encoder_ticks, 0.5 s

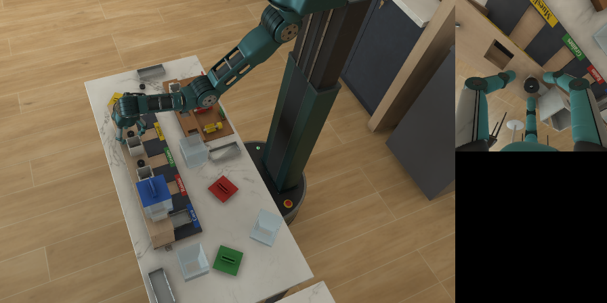R joints -2 43 61 -40 -94 -108, 616 -55 156, -1 0 -100, -22 98 0, 57, tips 0 -39 152, 28 16 152, -33 19 152. Torso joints 684. Base. Camera 667 850 1347, -26 -49 -83, -92 38 6
2029,2541,2745,1598,974,819,57,0,-39,152,28,16,152,-33,19,152,684,0,0,2048

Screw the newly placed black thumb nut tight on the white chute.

2029,2541,2744,1599,974,819,42,0,-31,152,21,13,152,-26,15,152,684,0,0,2048
